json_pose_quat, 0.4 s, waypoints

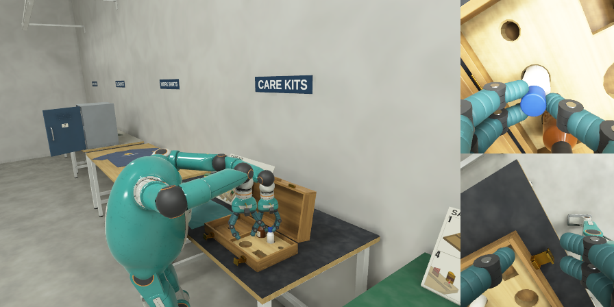R 353 -359 203, 0 0 -100, -100 -1 0, 39, tips 0 -29 145, 12 28 147, -12 28 147. L 498 -148 100, 5 -1 -100, -100 8 -5, 12, tips 0 14 145, 12 -16 146, -12 -15 146. Base. Camera 183 -1411 775, 12 96 -24, 99 -13 -4
{"right": {"position": [0.353, -0.359, 0.203], "rotation": [0.001, 0.711, -0.703, -0.001], "gripper": 0.039, "thumb": [0.000, -0.029, 0.145], "index": [0.012, 0.028, 0.147], "middle": [-0.012, 0.028, 0.147]}, "left": {"position": [0.498, -0.148, 0.100], "rotation": [0.013, -0.680, 0.733, -0.021], "gripper": 0.012, "thumb": [0.000, 0.014, 0.145], "index": [0.012, -0.016, 0.146], "middle": [-0.012, -0.015, 0.146]}, "base": [0.000, 0.000, 0.000]}

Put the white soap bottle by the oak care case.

{"right": {"position": [0.354, -0.359, 0.203], "gripper": 0.040}, "left": {"gripper": 0.022, "thumb": [0.000, 0.020, 0.145], "index": [0.012, -0.021, 0.146], "middle": [-0.012, -0.020, 0.147]}}
